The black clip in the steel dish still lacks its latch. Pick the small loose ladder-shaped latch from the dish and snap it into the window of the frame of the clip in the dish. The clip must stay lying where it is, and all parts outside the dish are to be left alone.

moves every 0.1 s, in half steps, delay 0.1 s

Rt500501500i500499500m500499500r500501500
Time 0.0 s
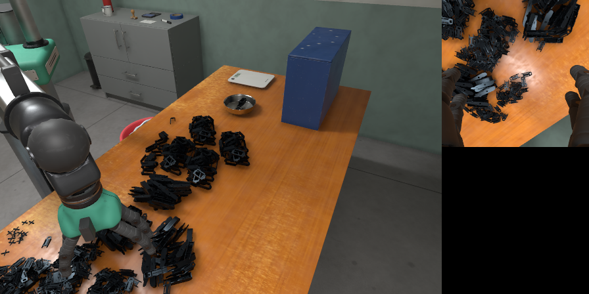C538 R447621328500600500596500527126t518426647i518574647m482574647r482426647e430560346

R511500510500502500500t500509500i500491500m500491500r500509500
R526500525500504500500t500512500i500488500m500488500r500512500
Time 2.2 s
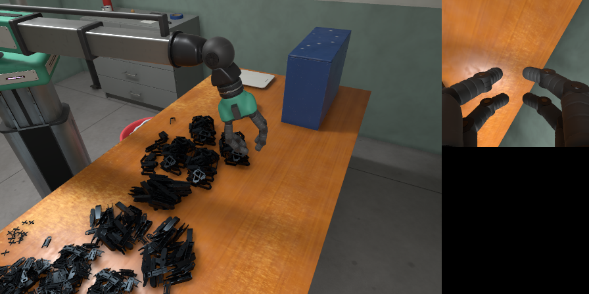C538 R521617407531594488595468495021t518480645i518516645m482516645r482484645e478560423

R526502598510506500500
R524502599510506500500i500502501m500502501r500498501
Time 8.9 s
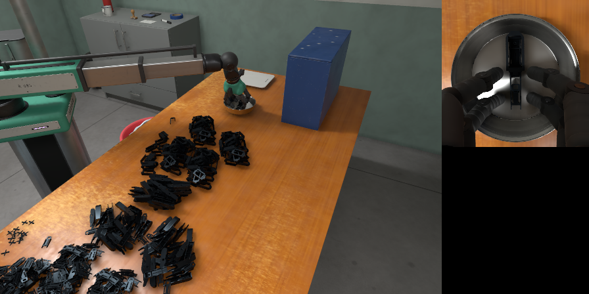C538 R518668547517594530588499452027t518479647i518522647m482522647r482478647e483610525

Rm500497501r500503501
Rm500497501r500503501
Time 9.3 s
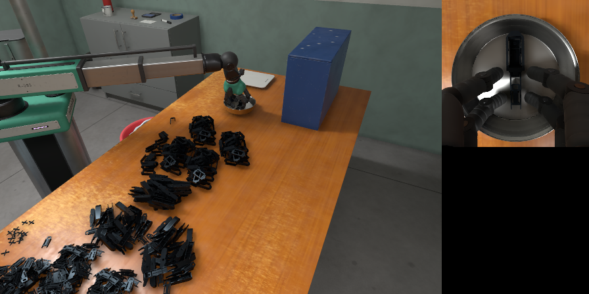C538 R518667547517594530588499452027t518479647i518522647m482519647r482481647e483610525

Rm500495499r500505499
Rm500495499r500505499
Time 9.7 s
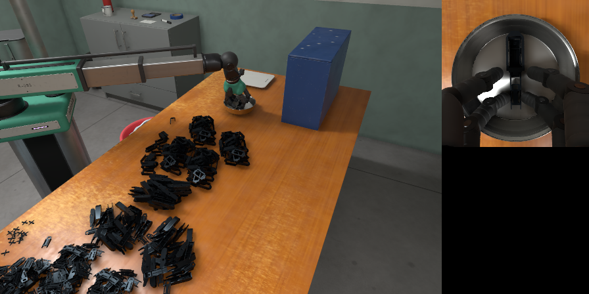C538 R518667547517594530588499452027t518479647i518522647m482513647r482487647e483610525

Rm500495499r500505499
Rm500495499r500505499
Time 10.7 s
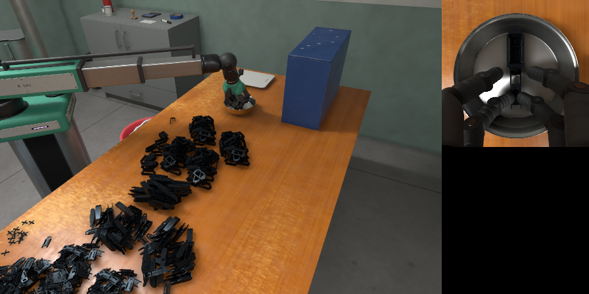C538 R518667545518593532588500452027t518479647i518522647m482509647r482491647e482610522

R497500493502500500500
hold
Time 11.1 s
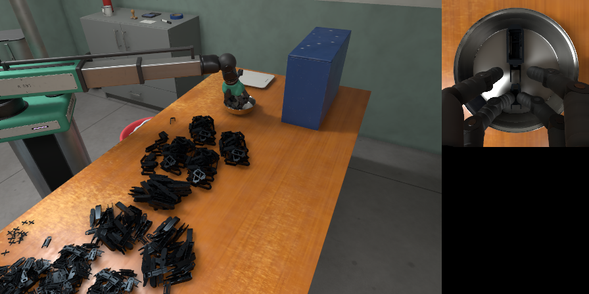C538 R517667545518593533588500452027t518479647i518522647m482509647r482491647e481610521

R500498500
R500490500e498490502
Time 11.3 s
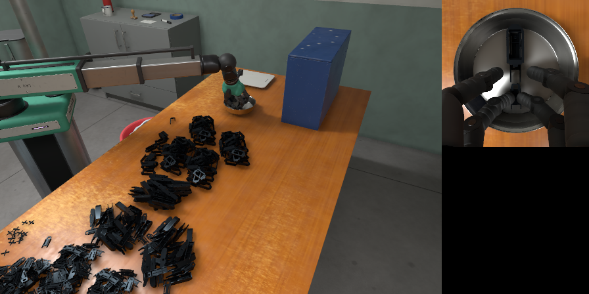C538 R517667545518593533588500452027t518479647i518522647m482509647r482491647e481610521

R500476500e498476502
R500466500e498468502
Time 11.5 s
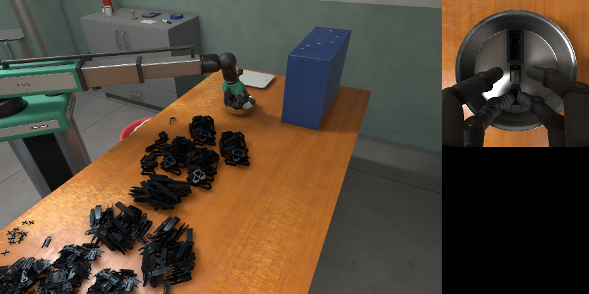C538 R517664545518593533588500452027t518479647i518522647m482509647r482491647e481607521

R500470500e498470502
R500484500e498484502
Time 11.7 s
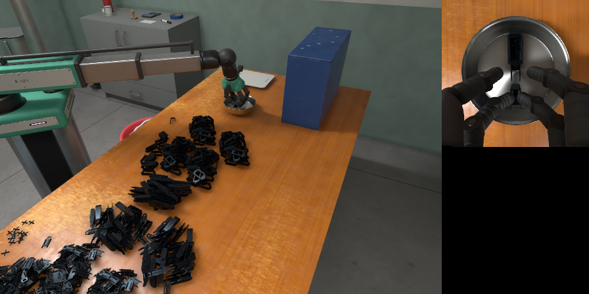C538 R517661545518593533588500452027t518479647i518522647m482509647r482491647e481604521

hold
hold
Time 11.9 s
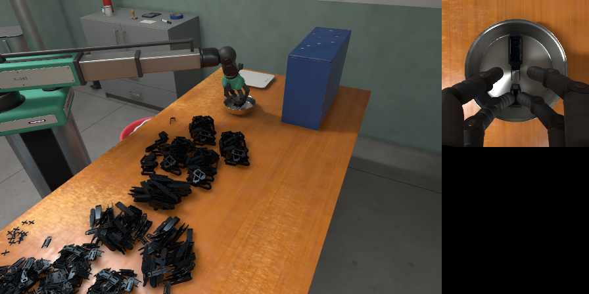C538 R517660545518593533588500452027t518479647i518522647m482509647r482491647e481603521

R506502511
R512502522498502500500
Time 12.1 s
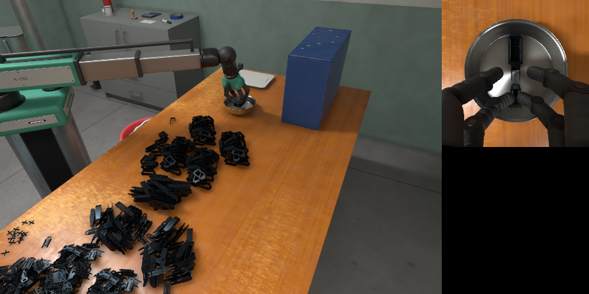C538 R518660546518593533588500452027t518479647i518522647m482509647r482491647e482603522

R519502534
R522502540498502500500
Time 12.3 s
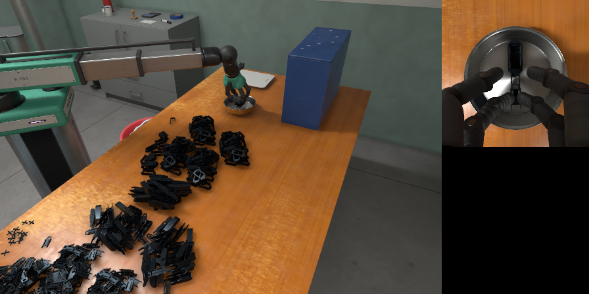C538 R520660549518593532587500451027t518479647i518522647m482509647r482491647e484603525

R525502543496502501500
R526502541
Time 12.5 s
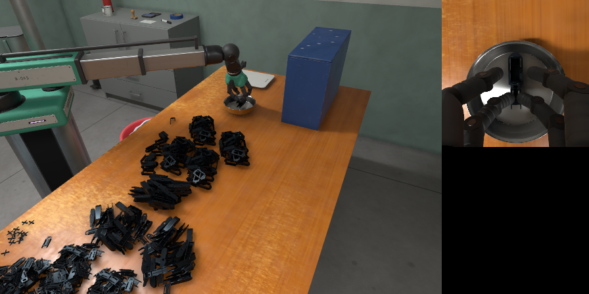C538 R523661555518594530587499450027t518479647i518522647m482509647r482491647e487603531

R520502536
R514502527498502500500
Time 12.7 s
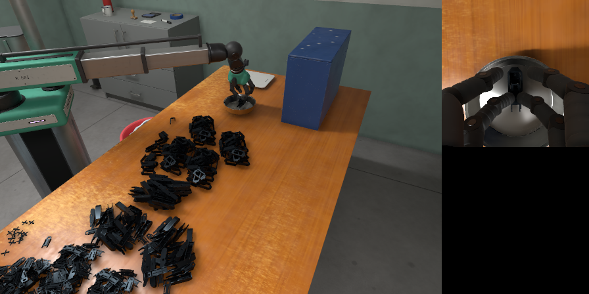C538 R525661558518594530587499451027t518479647i518522647m482509647r482491647e489603535

R508502513
R501500504500500500500
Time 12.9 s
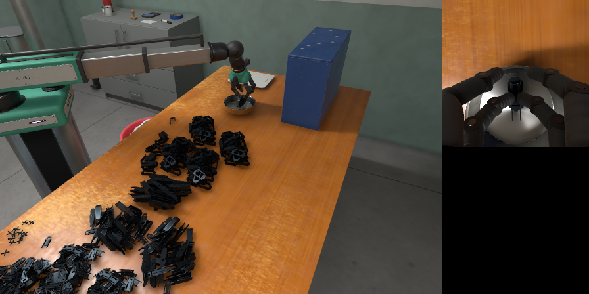C538 R526661560518594529586499450027t518479647i518522647m482509647r482491647e490603537

hold
R500500500
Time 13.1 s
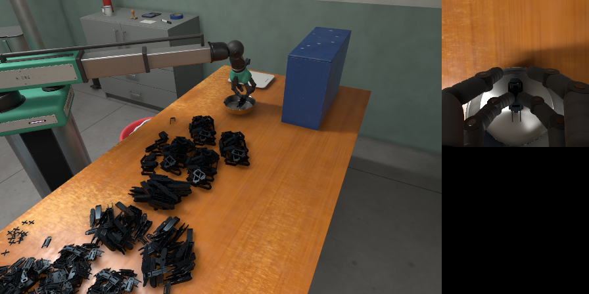C538 R526661560518594529587499450027t518479647i518522647m482509647r482491647e490603537

hold
R500504500
R500508500
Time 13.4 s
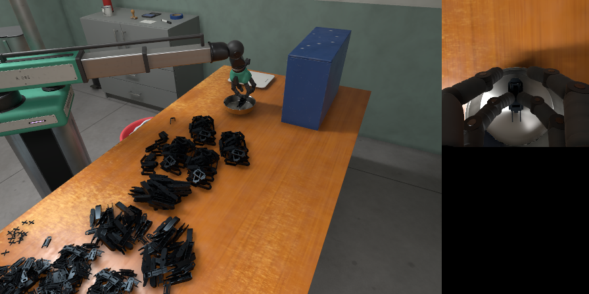C538 R526662560518594529587499450027t518479647i518522647m482509647r482491647e490604537

R500508500
R500504500
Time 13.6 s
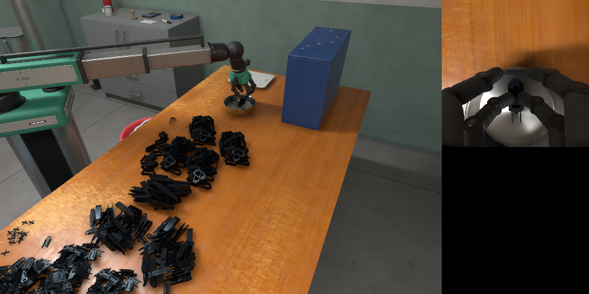C538 R526662560518594529587499450027t518479647i518522647m482509647r482491647e490604537

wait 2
Rm500498499r500502499
Rm500499500r500501500
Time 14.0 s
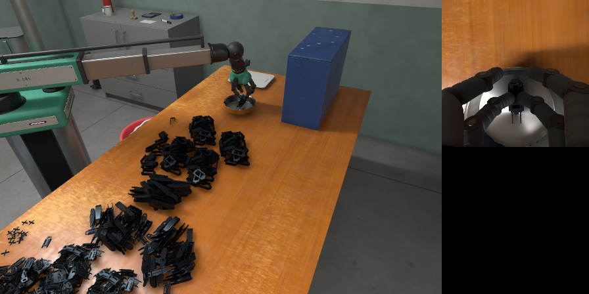C538 R526662560518594529587499450027t518479647i518522647m482509647r482491647e490605537

Rt500498500i500502500m500502500r500498500
Rt500497500i500503500m500503500r500497500
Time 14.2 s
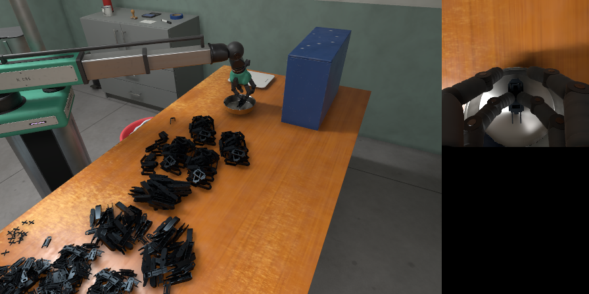C538 R526662560518594529587499450027t518478647i518522647m482509647r482491647e490605537

R502496502505500497500t500496500i500504500m500506500r500494500
R502492502509500495500t500499500i500501500m500512500r500488500
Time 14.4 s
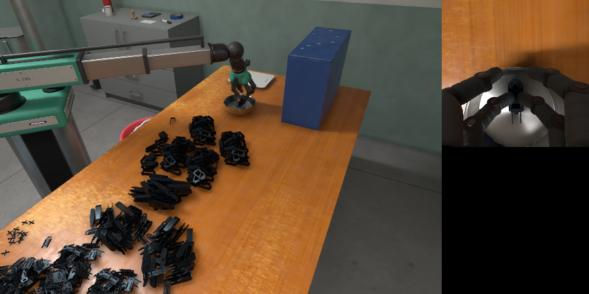C538 R526662560518594530587499450031t518476647i518524647m482511647r482489647e490605536

R500494502507500497500t500503500i500498500
Rt500503500
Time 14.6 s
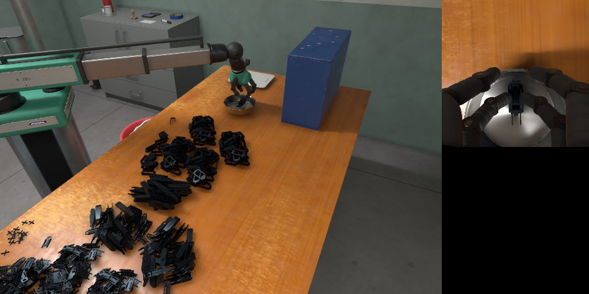C538 R526661560520592533587499450033t518475647i518525647m482517647r482483647e489605535

hold
hold
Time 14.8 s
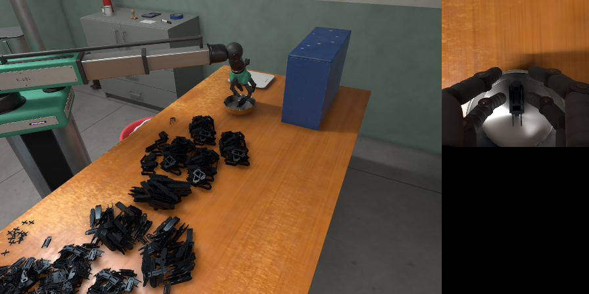C538 R526661560520592533587499450029t518478647i518523647m482522647r482478647e489605535

Rt500478500i500521500m500481496r500520495
Rt500473500i500523501m500475490r500525490
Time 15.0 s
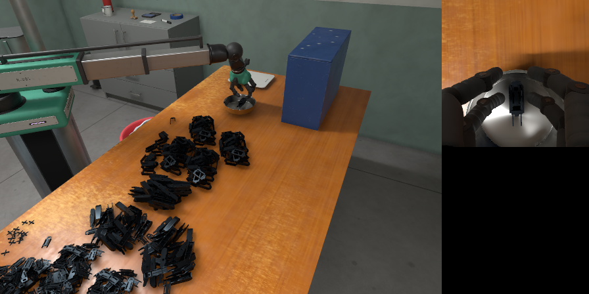C538 R526661560520592533587499450037t518473647i518526647m482519646r482482646e489605535

Ri500522500m500476489r500524489
Ri500513499m500484489r500516490
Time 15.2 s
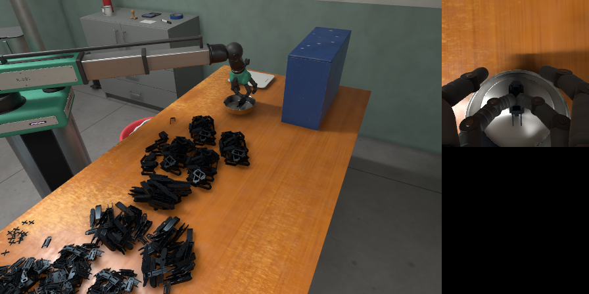C538 R526661560520592533587499450073t518454647i518543648m482506642r482495641e489605535

hold
hold
